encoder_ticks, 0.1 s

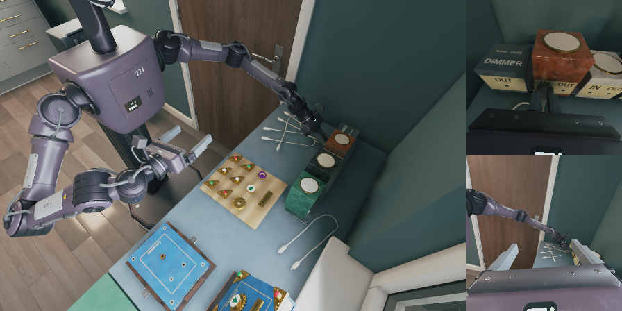R joints 37 54 -17 117 -52 39 -127, 441 -65 361, 0 100 -7, 97 2 25, 110. L joints 62 55 -77 59 -17 -1 -99, 750 439 48, 83 -8 -55, -9 -100 0, 12. Torso joints 676. Base. Camera 774 -354 835, -33 50 -80, 83 56 0
2473,2663,1855,3375,1453,2493,608,110,2752,2673,1175,2721,1860,2034,918,12,676,0,0,2048

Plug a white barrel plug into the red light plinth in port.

2473,2664,1856,3376,1453,2492,609,110,2752,2670,1174,2718,1858,2036,918,27,676,0,0,2048
